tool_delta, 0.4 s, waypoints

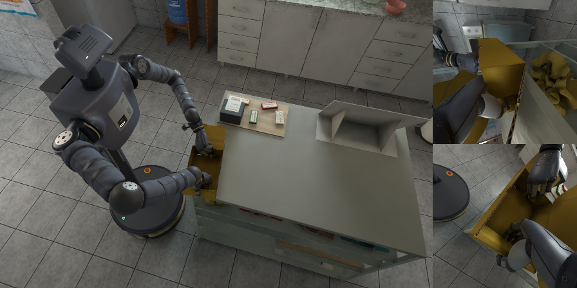R -66 1099 487, 7 94 -34, 20 32 93, 39, tips 15 22 123, 21 75 125, 4 75 125, -13 73 122, -28 75 109. L -7 1099 694, 75 63 -21, 27 0 96, 0, tips 16 -41 124, 23 -54 125, 7 -53 124, -11 -43 56, -22 -42 51. Base. Camera 2002, 1 83 56, 100 -1 0

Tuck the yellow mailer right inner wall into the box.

R500499505501500500476t501517497i500490499m500492499r500496500l500497500 L503502504500499500500t505471485i496519491m498510495r500500500l500500500 B500500500
